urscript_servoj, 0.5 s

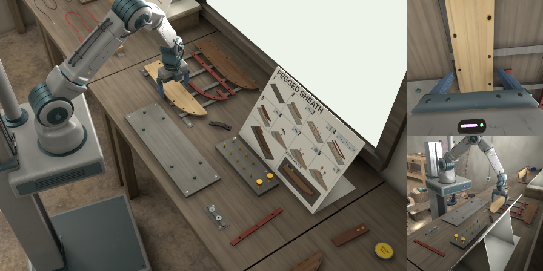R joints -9 49 20 105 -29 32 -55, 518 214 826, 0 1 -100, 98 22 0, 104. Torso joints 553. Base. Camera 128 -1191 2190, 23 62 -75, 94 -35 -1
servoj([-0.1642, 0.8477, 0.3553, 1.8249, -0.5039, 0.5551, -0.9515])
rq_move(14)
set_torso([0.553])
set_base([0.000, 0.000, 0.0000])

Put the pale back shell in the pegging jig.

servoj([-0.1653, 0.8487, 0.3547, 1.8242, -0.5043, 0.5549, -0.9507])
rq_move(132)
set_base([0.000, 0.000, 0.0004])
